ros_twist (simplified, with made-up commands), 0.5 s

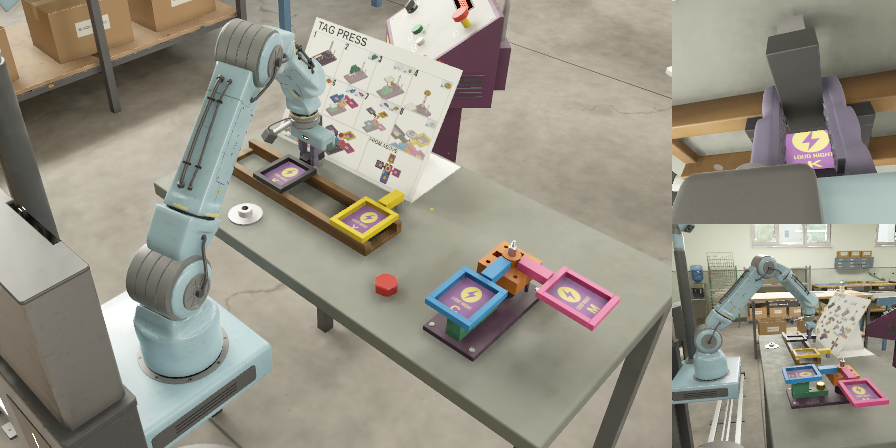R 566 196 43, 1 0 -100, 1 -100 0, 23. Base. Camera -394 -836 952, 56 55 -62, 70 -72 0

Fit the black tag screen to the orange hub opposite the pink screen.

twist: {linear: {x: -0.003, y: -0.103, z: 0.084}, angular: {x: -0.01, y: 0.01, z: -0.39}}
gripper: {position: 0.013}
cmd_vel: {linear: {x: 0.000, y: 0.000}, angular: {z: 0.000}}
